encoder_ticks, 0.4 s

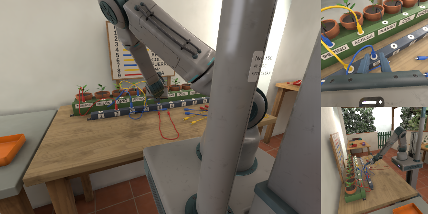R joints -59 49 -51 130 21 -25 34, 595 27 85, 77 -34 -54, -40 -92 1, 25. Torso joints 507. Base. Camera -228 299 367, 88 -30 -36, -32 -95 1
1376,2600,1463,3526,2288,1761,2429,25,507,0,0,2048

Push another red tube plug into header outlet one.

1213,2679,1229,3416,2433,2275,2517,25,508,0,0,2048
